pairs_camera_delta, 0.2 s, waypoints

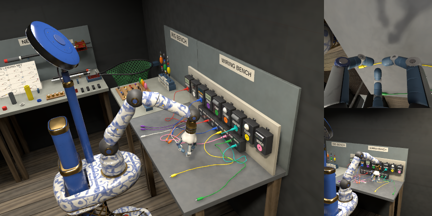R 142 263 1620, -11 89 44, 90 28 -34, 21, tips 0 -19 132, 16 9 133, -16 9 133. Base. Camera 1930, -10 -87 -49

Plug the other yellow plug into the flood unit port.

position x=-25 y=+20 z=-26 rotation rx=-0.9 ry=-21.0 rz=-2.5 grip=+1 index index_x=+0 index_y=+1 index_z=+0 middle middle_x=+0 middle_y=+0 middle_z=+0
